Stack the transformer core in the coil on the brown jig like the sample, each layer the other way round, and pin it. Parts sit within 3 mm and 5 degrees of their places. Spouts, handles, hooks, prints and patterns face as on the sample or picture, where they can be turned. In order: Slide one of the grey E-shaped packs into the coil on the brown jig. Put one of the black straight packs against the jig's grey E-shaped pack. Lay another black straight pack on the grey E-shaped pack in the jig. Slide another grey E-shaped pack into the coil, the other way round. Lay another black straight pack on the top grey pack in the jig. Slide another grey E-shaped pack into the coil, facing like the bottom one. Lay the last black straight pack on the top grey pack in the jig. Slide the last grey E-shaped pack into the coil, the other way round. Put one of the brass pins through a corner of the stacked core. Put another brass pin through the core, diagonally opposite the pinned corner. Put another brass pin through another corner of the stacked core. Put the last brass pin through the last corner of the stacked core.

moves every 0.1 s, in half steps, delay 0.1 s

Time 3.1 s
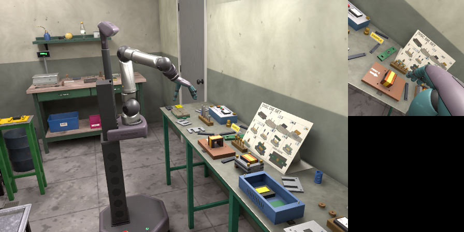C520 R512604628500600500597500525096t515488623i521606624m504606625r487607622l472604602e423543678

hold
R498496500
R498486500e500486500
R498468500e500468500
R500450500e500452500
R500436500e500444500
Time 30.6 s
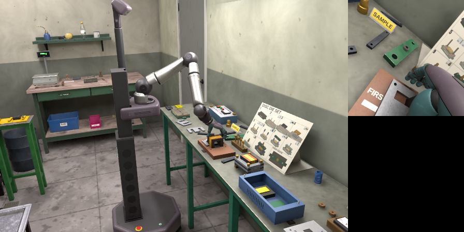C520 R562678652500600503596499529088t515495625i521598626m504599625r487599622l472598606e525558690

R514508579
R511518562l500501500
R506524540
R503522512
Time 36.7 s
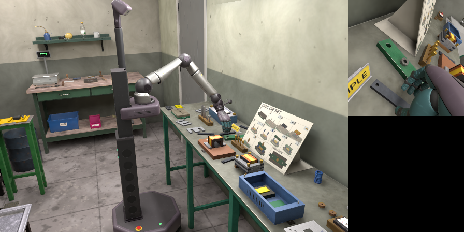C520 R588683695504600502537500407032t515523625i521570626m504570625r487571622l473573609e516564729

hold
R496514498
R496526498
R496536498
R498534498
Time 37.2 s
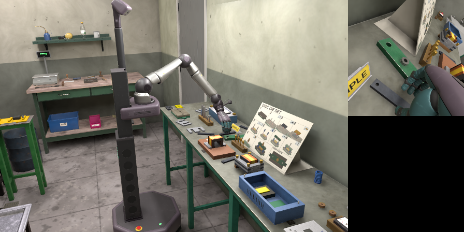C520 R588685695504600502537500407032t515523625i521570626m504570625r487571622l473573609e517565729

R498524498
hold
hold
hold
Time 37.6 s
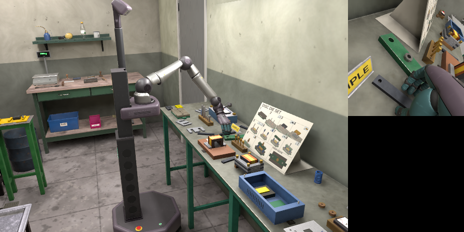C520 R587689695504600502537500407032t515523625i521570626m504570625r487571622l473573609e518569730

Rt500506500i500494500m500496500r500495500l500495500
hold
Rt500506500i500494500m500495501r500495500l500495500
Rt500507499i500494499m500495500r500495500l500495500
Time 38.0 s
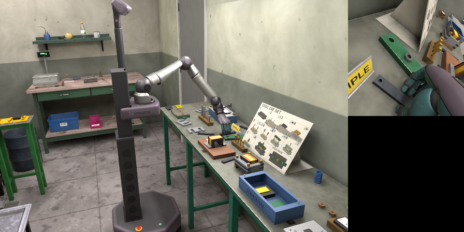C520 R587689695504600502537500407025t515526625i521565626m504566625r487567622l472568609e518569730

Ri500494500m500495500r500495500l500495500
Rt500501500i500495500m500495500r500494500l500495500
Ri500501500m500495500r500494500l500495500
Ri500501499m500495500r500494500l500495500
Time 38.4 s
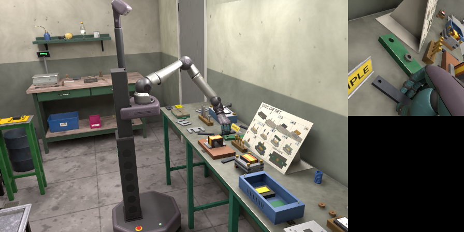C520 R588689695504600502537500407017t515529625i521561626m504561625r487560622l472562609e518569730

Rt500506499i500495499m500500499r500495500l500495500
Rt501515496i500491498m500499499r500498499
Rt502522493i499488497m500497498r500497499
Rt502523492i499488496m501496498
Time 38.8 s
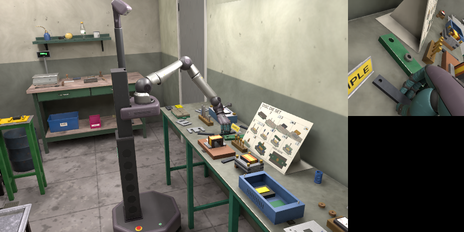C520 R587689695504600502537500407016t515529625i521561626m504560625r487557622l472557609e518569730

Ri499487496m501495498r501497499l500499500
R498502498t501521493r501496498
hold
Rr500497499
hold
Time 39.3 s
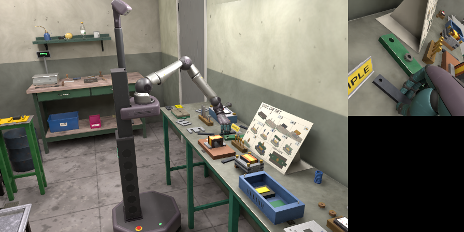C520 R588689695504600502537500407015t516530625i521560626m504559625r487557622l472556609e518569730

hold
R498488498
R498474498
R498448498
R498420496e483436477
R498392494e472416469
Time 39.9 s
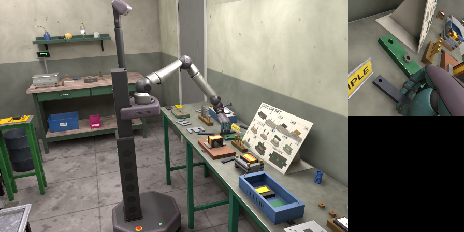C520 R588686695504600502537500407015t516530625i521561626m504559625r487557622l472556609e517567730

R495372486e464404462
R488374461e462404456
R476390429502498500500e463412450
R467424394e475430443
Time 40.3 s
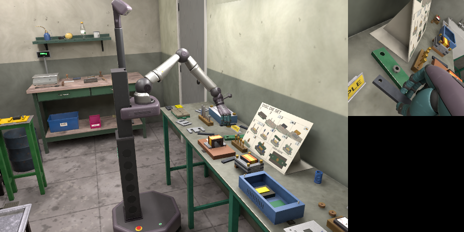C520 R587669693504600502537500407015t516530625i521561626m504559625r487557622l472556609e512553725

R459456372500498502500t500521493i500486495m500496499
R457480360500498500500
R455492354500496500500
R454496352
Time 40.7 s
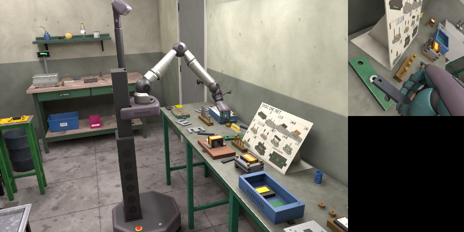C520 R582660676504600502538501408015t516530625i522561626m504559625r487557622l472556609e509543716

R452496352
R452496352500498500500
R452498352500496500500
R454498352
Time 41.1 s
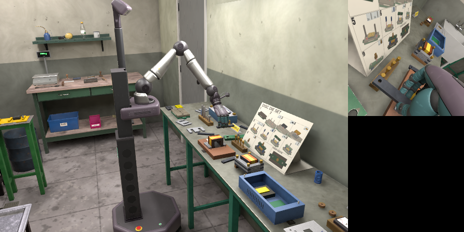C520 R575660654503600503540501408015t516530625i522560626m504559625r487557622l472556609e510541706

R452498352
R455504354500498500500
R457514362
R464546392498498498500
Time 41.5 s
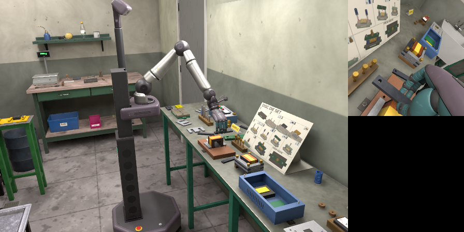C520 R568660631503600503541501409015t516530625i522560626m504559625r487557622l472556609e512540692

R476576427
R484592465
R491590486t499521493r501496498
R494574500500500500500
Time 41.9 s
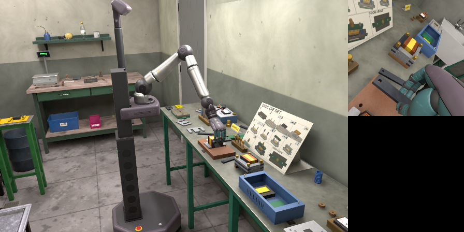C520 R564669617503600503542501409015t516530625i522560626m504559625r487557622l472556609e518548684

R494556504
R494534506
hold
hold
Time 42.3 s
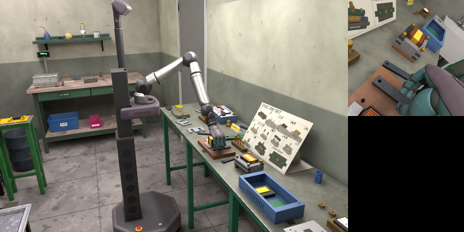C520 R563680617503600503542501409015t515530625i522560626m504559625r487557622l472556609e524557687

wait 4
R498498502
hold
hold
hold
R498502500500502496500
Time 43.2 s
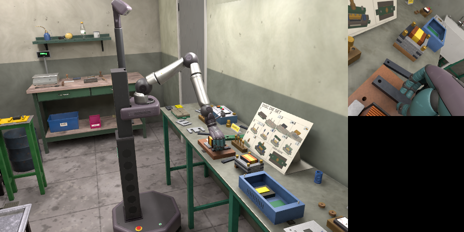C520 R563681617503600503542501409015t515530625i522560626m504559625r487557622l472556609e525558688

R498506500500504494500
R496510500500506494500
R496510500
Ri498485494r501497499
